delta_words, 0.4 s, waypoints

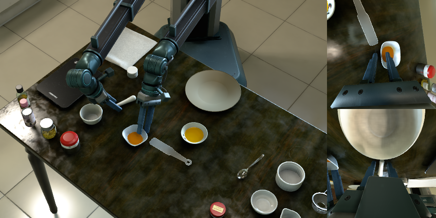R -177 1420 1176, 43 87 25, -50 0 87, 34. L -71 1410 1052, -18 83 -53, -70 -49 -52, 24. Camera 2186, 0 78 63, 100 0 0

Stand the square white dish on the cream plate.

R right 0 tipaway 0 close 34 L right 0 tipaway 0 close 24
